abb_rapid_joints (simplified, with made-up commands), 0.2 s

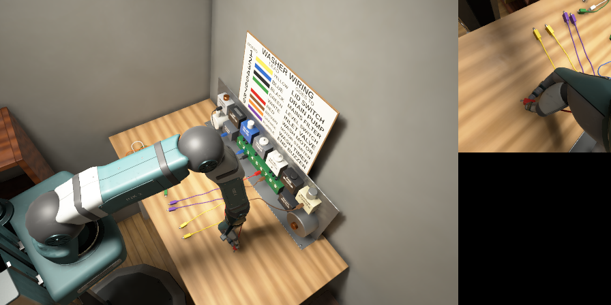R joints 22 64 103 14 -113, 446 -200 47, 0 -60 -80, -2 80 -60, 0, tips 14 35 124, 17 56 126, 7 44 63. Torso joints 860. Base. Camera 110 -425 1134, 44 40 -80, 73 -68 7
MoveAbsJ [22.5,63.9,103.1,13.9,-113.5], v10, fine, tool0;
g_MoveTo 0.2;
Set_thumb [14.5,34.9,124.4];
Set_index [17.1,56.0,125.8];
Set_middle [6.5,44.2,63.1];
Set_torso [859.6];
Set_base [0.0,0.0,0.0];

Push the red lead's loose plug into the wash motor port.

MoveAbsJ [27.1,67.2,98.2,18.7,-123.7], v200, fine, tool0;
g_MoveTo 0.5;
Set_thumb [17.1,51.5,118.7];
Set_index [19.1,39.7,119.1];
Set_middle [6.5,44.2,63.0];
